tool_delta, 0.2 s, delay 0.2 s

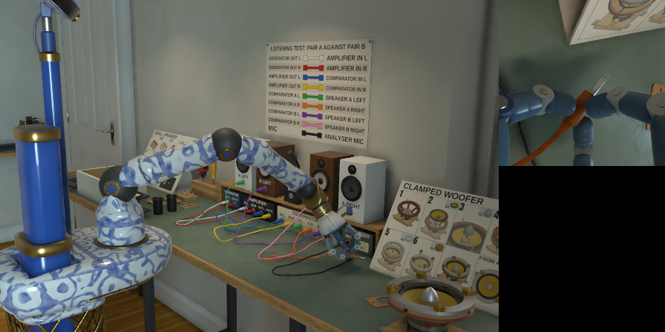R 316 589 1513, 54 79 -29, -6 -31 -95, 12, tips 0 -15 133, 11 6 131, -12 9 133. Base. Camera 642, 0 20 98, 100 0 0

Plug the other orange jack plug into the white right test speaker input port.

R497495456516511475488t500505496i498499499m506493495 B500500500
